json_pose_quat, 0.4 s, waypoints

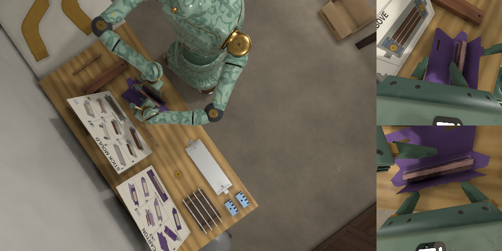R 455 -4 60, 24 -1 -97, -1 -100 1, 104. L 569 -4 57, -1 -62 -78, -100 0 1, 53. Base. Camera 559 317 1528, -5 -3 -100, -62 78 1
{"right": {"position": [0.455, -0.004, 0.060], "rotation": [0.005, 0.993, -0.005, 0.121], "gripper": 0.104}, "left": {"position": [0.569, -0.004, 0.057], "rotation": [0.236, 0.668, -0.668, 0.228], "gripper": 0.053}, "base": [0.000, 0.000, 0.000]}

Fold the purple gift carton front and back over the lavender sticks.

{"right": {"position": [0.475, -0.004, 0.050], "rotation": [0.006, 0.967, -0.006, 0.256]}, "left": {"position": [0.568, -0.004, 0.057], "rotation": [0.240, 0.669, -0.667, 0.223], "gripper": 0.052}, "base": [0.000, -0.001, 0.001]}
